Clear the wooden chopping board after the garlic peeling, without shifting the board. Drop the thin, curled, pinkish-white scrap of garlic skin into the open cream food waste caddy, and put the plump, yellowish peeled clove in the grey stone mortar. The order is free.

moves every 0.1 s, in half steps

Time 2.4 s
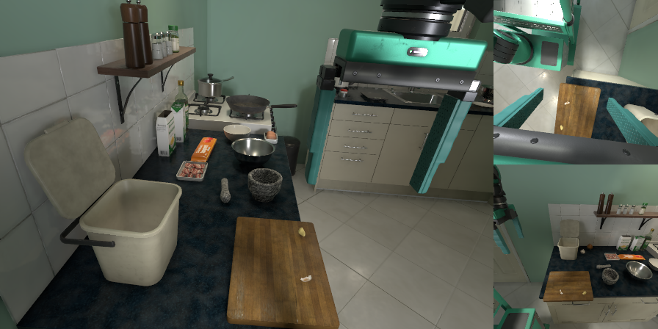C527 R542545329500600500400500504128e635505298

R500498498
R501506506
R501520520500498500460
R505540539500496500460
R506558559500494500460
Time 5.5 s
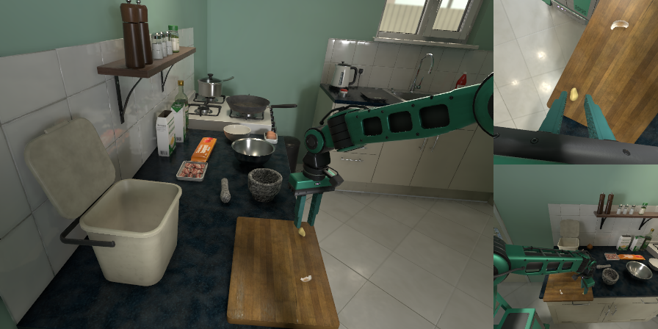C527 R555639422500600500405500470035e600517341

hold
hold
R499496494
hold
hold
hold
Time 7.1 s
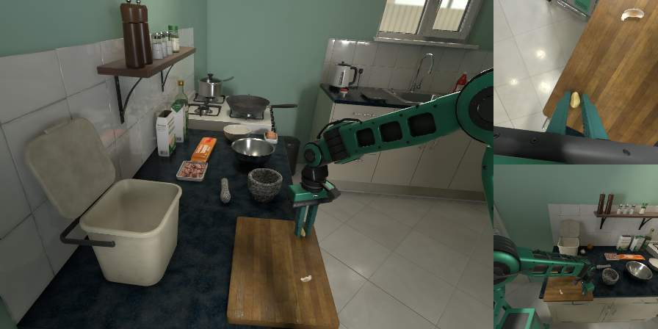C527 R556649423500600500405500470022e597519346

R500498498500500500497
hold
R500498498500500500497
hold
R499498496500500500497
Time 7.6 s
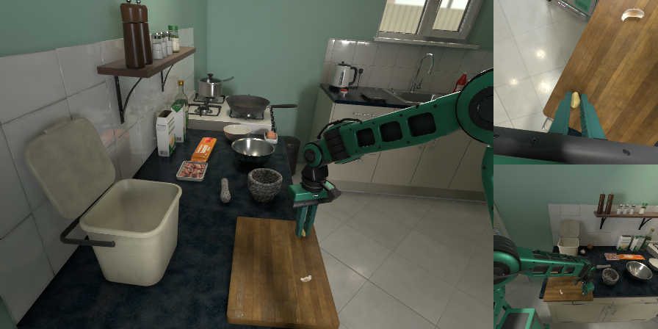C527 R556649423500600500405500470017e597519346

hold
hold
R500498498500500500496
R500488500500500500508
R498470502502502500500
R489450519502508500500
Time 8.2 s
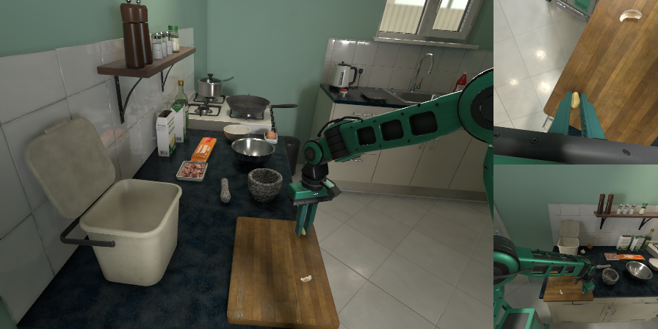C527 R555647423499600500404500470016e598519345

R476440543502518500500
R467440568502526502500
R461448580504534502500
R456456589504538502500
R452462593504540502500
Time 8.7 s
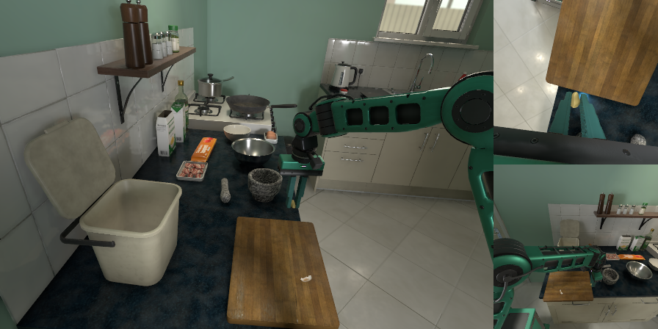C527 R548634439499600502400499491017e596523353

R454468593503540504500
R454470593505542505500
R453474595503540504500
R451476595503536504500
R456482593504528502500
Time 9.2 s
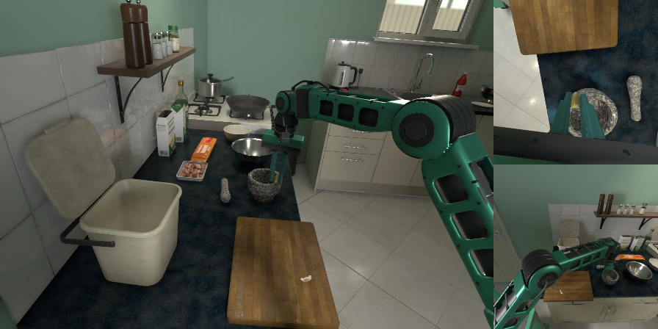C527 R536626464497600505404496528017e588539372

R459486581504518502500
R468498562502510502500
R481512536
R490512515
hold
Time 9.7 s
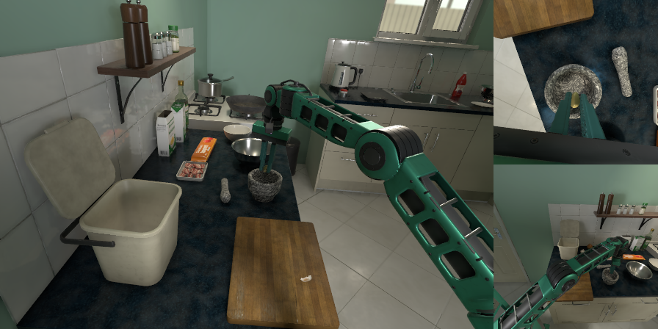C527 R527626481496600506408494539017e581558385

R501500496
hold
hold
R503516494
R505536495
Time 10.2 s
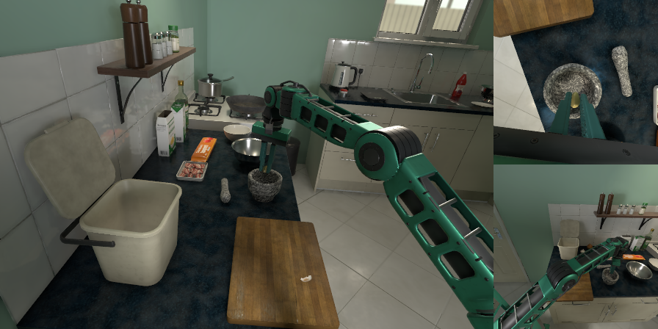C527 R528627481496600506408494539017e581558385

R506562497500502500500
R504574497
R502574496
R501558496
R501540496
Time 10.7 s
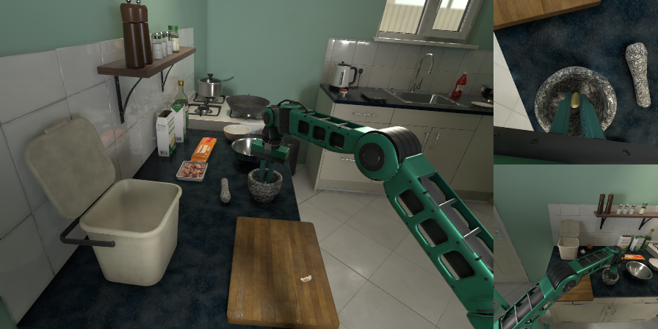C527 R528645481496600506408494540017e582559386

R501526496500500500512
R501510496
hold
hold
hold
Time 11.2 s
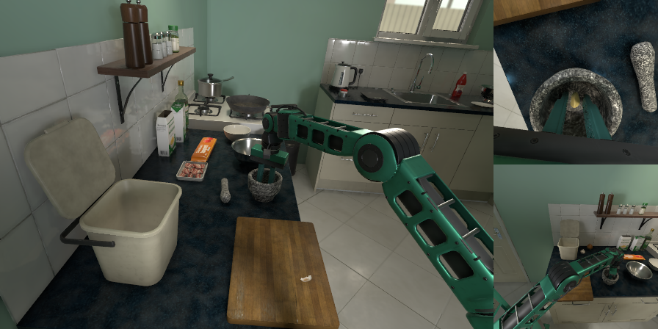C527 R528648481496600506408494540029e581560386

hold
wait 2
R501478496
R501454496
R501422494
R504404486
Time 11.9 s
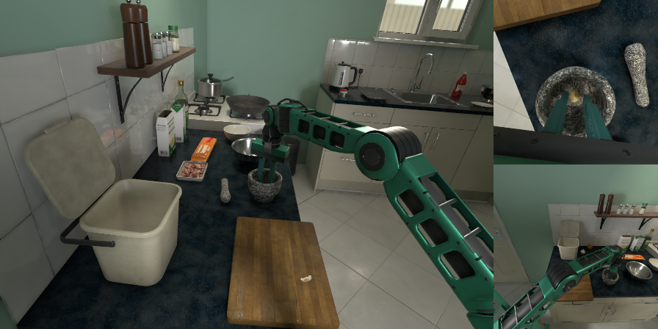C527 R528640481496600506408494540029e582558385

R510406457
R516430423500504498500
R519452398498512500500
R523474388496518499503
R527488387496522499500
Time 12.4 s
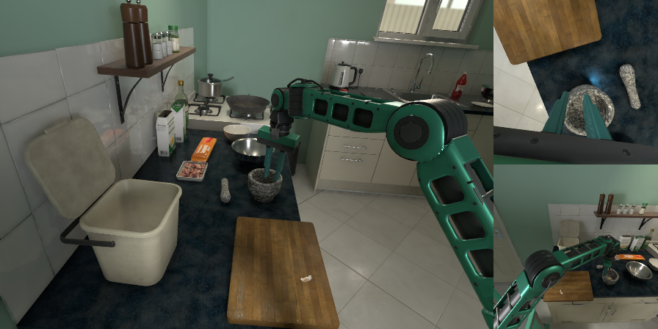C527 R533624462497600505412495547029e589537369

R523496384498526500500e529446447
R525502386496528499500
R523506386496528499500
R525510388496530499500
R525512386496530499500
